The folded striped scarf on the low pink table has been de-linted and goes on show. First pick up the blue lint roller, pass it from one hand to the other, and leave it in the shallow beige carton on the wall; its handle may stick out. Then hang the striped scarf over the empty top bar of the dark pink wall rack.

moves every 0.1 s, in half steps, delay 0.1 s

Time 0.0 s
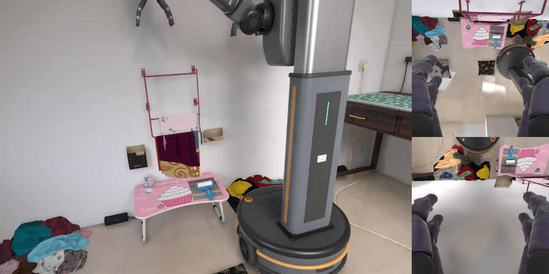C518 R567462657500600500405500470151t522413676i522587676m478587676r478413676e673412639 L438449586500600500595500530152t522588676i522412676m478412676r478588676e484411495

hold
R500502500 L500502500
R500510500e500510500 L500510500e500510500
R500522500e500522500 L500520500e500522500
R500532500e500534500 L500530500e500534500
R500540500e500540500 L500540500e500540500
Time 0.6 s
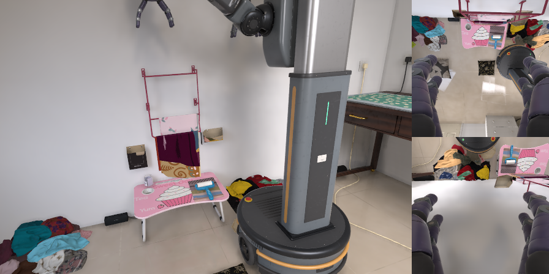C518 R567464656500600500405500470151t522413676i522587676m478587676r478413676e673415639 L438452586500600500595500530152t522588676i522412676m478412676r478588676e484413495

R503548501e501544502 L500548500e499544498
R503550501e502544503 L502550499e499544498
R500544500e501542502 L502544499e499542498
R500540500e500540500 L503540501e500540500
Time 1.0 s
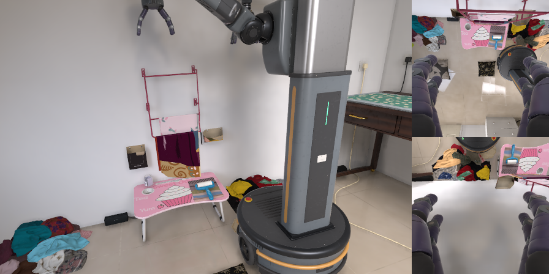C518 R567475657500600500405500470151t522413676i522587676m478587676r478413676e673424639 L437462586500600500595500530152t522588676i522412676m478412676r478588676e484423494

R500538500e500540500 L501540502e501540502
R502540499e500542500 L500542500e500540500
R500540500e500540500 L500538500e500540500
R500540500e500540500 L502538499e500540500
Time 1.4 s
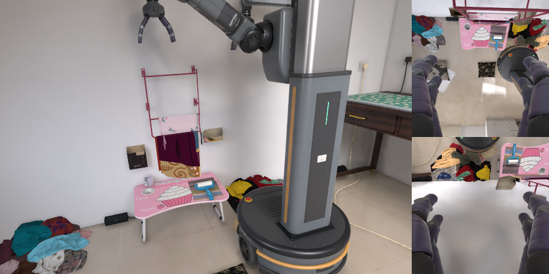C518 R567484657500600500405500470151t522413676i522587676m478587676r478413676e673433639 L438471586500600500595500530152t522588676i522412676m478412676r478588676e484432494

R500538500e500540500 L502538499e500540500
R502536499e500538500 L500538500e500540500
R502538499e500538500 L500538500e500538500
R500538500e500538500 L500538500e500538500
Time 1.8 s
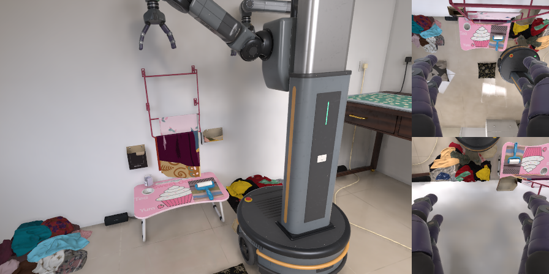C518 R567492657500600500405500470151t522413676i522587676m478587676r478413676e673442639 L438479586500600500595500530152t522588676i522412676m478412676r478588676e484440494

R500540500e500538500 L500538500e500538500
R500538500e500538500 L500536500e500538500
R500536500e500538500 L502536499e500538500
R500536500e499538498 L502536499e500538500
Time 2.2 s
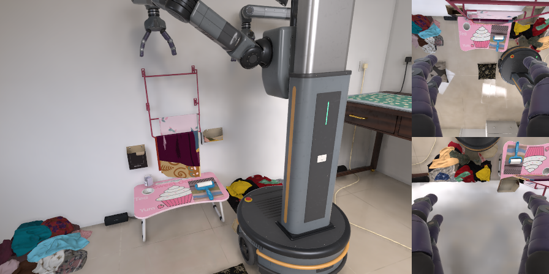C518 R567501657500600500405500470151t522413676i522587676m478587676r478413676e673450639 L437488586500600500595500530152t522588676i522412676m478412676r478588676e484449494

R502540499e500540500 L500540500e500540500
R502540499e500540500 L500540500e500540500
R500538500e500540500 L500540500e500538500
R500536500e499538498 L500536500e501538502
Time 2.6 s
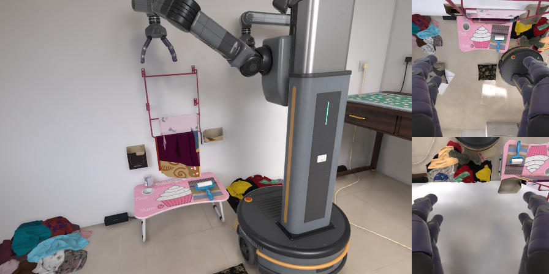C518 R567509656500600500405500470151t522413676i522587676m478587676r478413676e673459639 L437496586500600500595500530152t522588676i522412676m478412676r478588676e484457494

R500530500e498536497 L501528502e502536503
R500518500e499526498 L503518501e502526503
hold
hold
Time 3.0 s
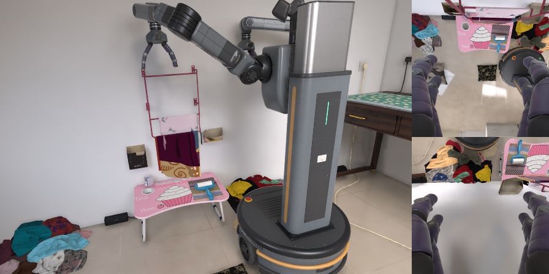C518 R567516656500600500405500470151t522413676i522587676m478587676r478413676e673466639 L438503586500600500595500530152t522588676i522412676m478412676r478588676e484465495

R502502499 L499500498
hold
hold
hold
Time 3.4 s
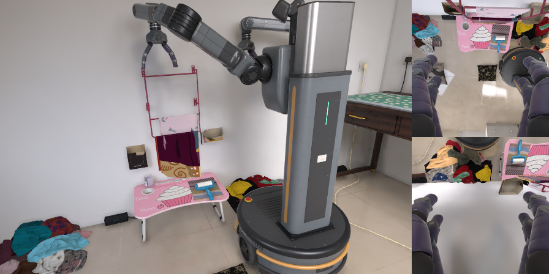C518 R567516656500600500405500470151t522413676i522587676m478587676r478413676e673466639 L438503586500600500595500530152t522588676i522412676m478412676r478588676e484465495

R501504502 L502504499
R500514500e500514500 L502514499e500514500
R500526500e499526498 L501524502e501526502
R500536500e499536498 L499534503e499536503
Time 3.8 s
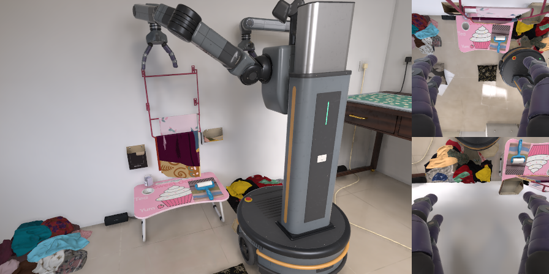C518 R567517657500600500405500470151t522413676i522587676m478587676r478413676e673467639 L438504586500600500595500530152t522588676i522412676m478412676r478588676e484466495

R500542500e501540502 L500542500e500542500
R502550499e502546503 L502552499e498546497
R500548500e501544502 L500550500e499544498
R500542500e500542500 L500544500e500542500
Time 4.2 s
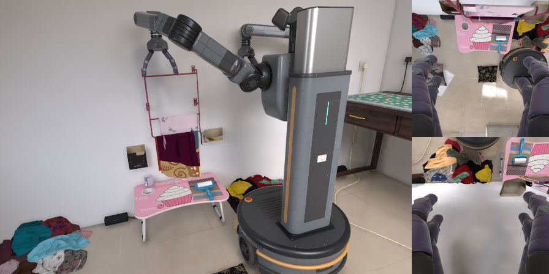C518 R567526656500600500405500470151t522413676i522587676m478587676r478413676e673476639 L438513586500600500595500530152t522588676i522412676m478412676r478588676e484475495

R500542500e500542500 L500542500e500542500
R502540499e500542500 L502540499e500542500
R502542499e500542500 L502540499e500542500
R500542500e500542500 L500542500e500542500
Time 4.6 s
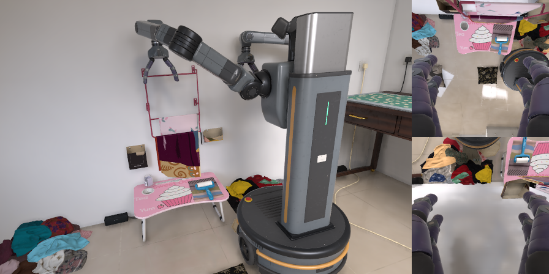C518 R567536656500600500405500470151t522413676i522587676m478587676r478413676e673485639 L438523586500600500595500530152t522588676i522412676m478412676r478588676e484484494

R500544500e500542500 L500542500e500542500
R500540500e500542500 L500540500e500540500
R500540500e500540500 L500540500e500540500
R500538500e500540500 L500538500e500540500
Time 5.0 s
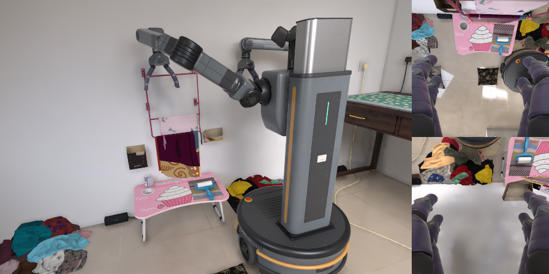C518 R567546656500600500405500470151t522413676i522587676m478587676r478413676e673497639 L437533586500600500595500530152t522588676i522412676m478412676r478588676e484495494

R500540500e500540500 L502540499e500540500
R500540500e500540500 L502540499e500540500
R502538499e500540500 L500538500e500540500
R502540499e500540500 L501540502e500540500
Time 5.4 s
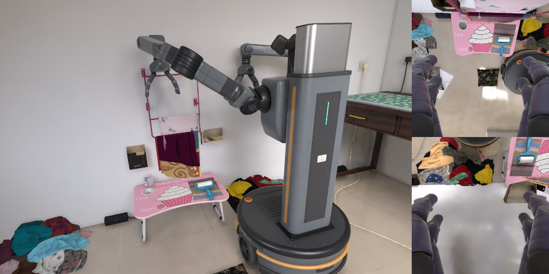C518 R567554657500600500405500470151t522413676i522587676m478587676r478413676e673503639 L438541586500600500595500530152t522588676i522412676m478412676r478588676e484502494

R500540500e500540500 L501540502e500540500
R501540502e500540500 L500540500e500540500
R500538500e500540500 L500538500e500540500
R500536500e499538498 L500536500e500540500
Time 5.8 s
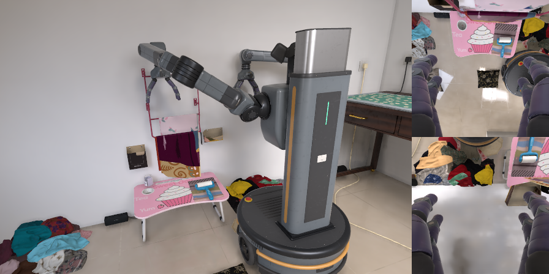C518 R567564657500600500405500470151t522413676i522587676m478587676r478413676e673514639 L438551586500600500595500530152t522588676i522412676m478412676r478588676e484513494

R500530500e498536497 L500530500e502536503
R500520500e499528498 L500520500e502526503
R500508500 L502508499
hold
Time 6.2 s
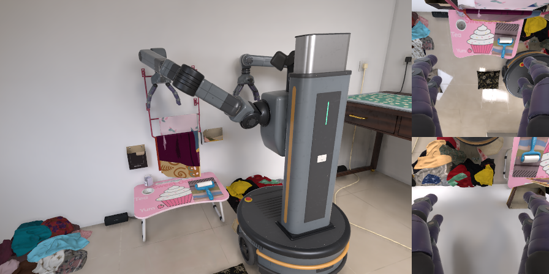C518 R567569656500600500405500470151t522413676i522587676m478587676r478413676e673520639 L438556586500600500595500530152t522588676i522412676m478412676r478588676e484518495

R502502499
hold
hold
Rt500502500i500498500m500498500r500502500 L506524501504500502500t500497500i500503500m500503500r500497500
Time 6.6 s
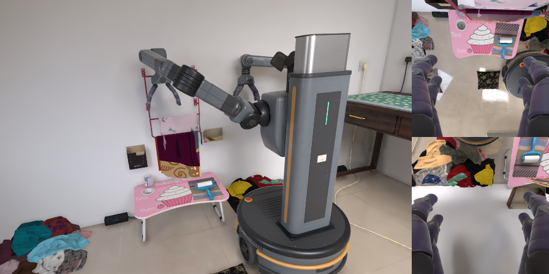C518 R567569656500600500405500470151t522413676i522587676m478587676r478413676e673520639 L438556586500600500595500530152t522588676i522412676m478412676r478588676e484518495

Rt500511500i500489500m500489500r500511500 L513550501507500503500t500489500i500511500m500511500r500489500
Rt500512500i500488500m500488500r500512500 L520576501511500505500t500488500i500512500m500512500r500488500
Rt500510500i500489500m500489500r500511500 L526592502512498507500t500490500i500511500m500511500r500489500
Rt500506499i500490499m500490499r500510499 L530598502513498506500t500494500i500511500m500511500r500489500
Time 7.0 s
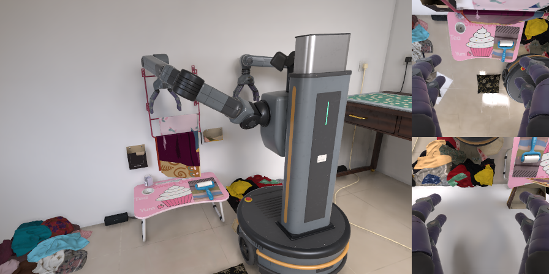C518 R567569656500600500405500470133t522424676i522576676m478576676r478424676e673520639 L441569587497600506595501530134t522576676i522424676m478424676r478576676e485525486

Rt500505500i500489500m500489500r500511500 L527598501513500506500t500495500i500511500m500511500r500489500e524520453
Rt500505500i500489500m500489500r500511500 L527600501514500507500t500495500i500511500m500511500r500489500
Rt500507500i500488500m500488500r500512500 L529600500514500507500t500493500i500511500m500511500r500489500
Rt500508500i500489500m500489500r500511500 L532598498515500504500t500492500i500511500m500511500r500489500
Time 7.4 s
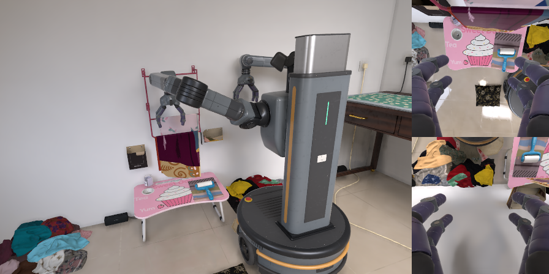C518 R567569656500600500405500470116t522429676i522565676m478565676r478435676e673520639 L446588587492599514595503531117t522570676i522435676m478435676r478565676e489529479

Rt500509500i500489500m500489500r500511500 L534598494515500504500t500492500i500511500m500511500r500489500
Rt500509500i500488500m500488500r500512500 L537596490515500504500t500492500i500512500m500512500r500488500
Rt500509500i500488500m500488500r500512500 L540594488514498503500t500491500i500512500m500512500r500488500
Rt500509500i500488500m500488500r500512500 L542592484514498503500t500491500i500512500m500512500r500488500
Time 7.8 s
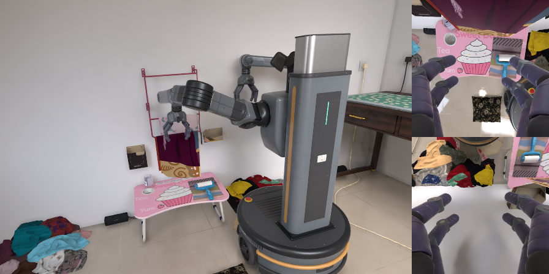C518 R567569656500600500405500470093t522440676i522552676m478552676r478448676e673520639 L453610587488596525595503532094t522560676i522448676m478448676r478552676e495531471

Rt500509500i500490500m500490500r500510500 L544592480514500503500t500491500i500511500m500511500r500489500
Rt500510500i500495500m500495500r500505500 L547590476514500503500t500491500i500505500m500505500r500495500
Rt500512500i500496500m500496500r500504500 L550588474513500501500t500489500i500504500m500504500r500496500
Rt500502500i500498500m500498500r500502500 L553584472513500501500t500488500
